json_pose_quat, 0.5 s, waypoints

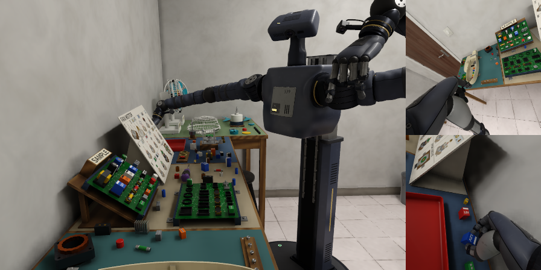R 447 -703 34, 0 0 -100, 93 37 0, 11, tips 15 28 124, 15 64 126, 6 43 74, -10 41 66, -21 39 59. L 315 406 344, 0 0 -100, -100 0 0, 72, tips 15 12 123, 15 -106 124, 6 -44 75, -10 -40 66, -22 -39 60. Base. Camera 906 815 401, -45 -87 -21, -88 47 -3
{"right": {"position": [0.447, -0.703, 0.034], "rotation": [0.002, -0.561, -0.828, 0.000], "gripper": 0.011, "thumb": [0.015, 0.028, 0.124], "index": [0.015, 0.064, 0.126], "middle": [0.006, 0.043, 0.074], "ring": [-0.010, 0.041, 0.066], "little": [-0.021, 0.039, 0.059]}, "left": {"position": [0.315, 0.406, 0.344], "rotation": [0.000, 0.707, -0.707, 0.000], "gripper": 0.072, "thumb": [0.015, 0.012, 0.123], "index": [0.015, -0.106, 0.124], "middle": [0.006, -0.044, 0.075], "ring": [-0.010, -0.040, 0.066], "little": [-0.022, -0.039, 0.060]}, "base": [0.000, 0.000, 0.000]}

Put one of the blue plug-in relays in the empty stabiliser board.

{"right": {"position": [0.448, -0.703, 0.033], "rotation": [0.002, -0.561, -0.828, -0.001], "gripper": 0.000, "thumb": [0.016, 0.037, 0.122], "index": [0.017, 0.053, 0.123], "middle": [0.006, 0.043, 0.072], "ring": [-0.010, 0.041, 0.064], "little": [-0.021, 0.039, 0.057]}, "left": {"index": [0.016, -0.106, 0.124], "middle": [0.006, -0.043, 0.075], "ring": [-0.010, -0.040, 0.067], "little": [-0.021, -0.039, 0.060]}}
